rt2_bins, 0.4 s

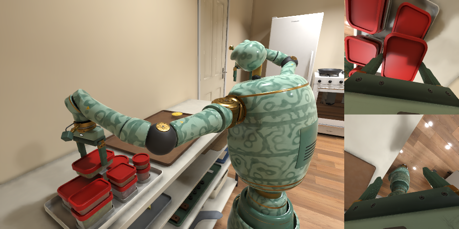R 412 -369 273, 1 0 -100, -42 -91 0, 110. L 319 692 128, 1 -2 -100, 91 42 0, 93. Base. Camera -325 814 484, 76 -57 -33, -61 -79 -5

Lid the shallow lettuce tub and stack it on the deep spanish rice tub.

0 128 128 128 128 128 128 0 112 169 124 129 128 106 62 128 128 128
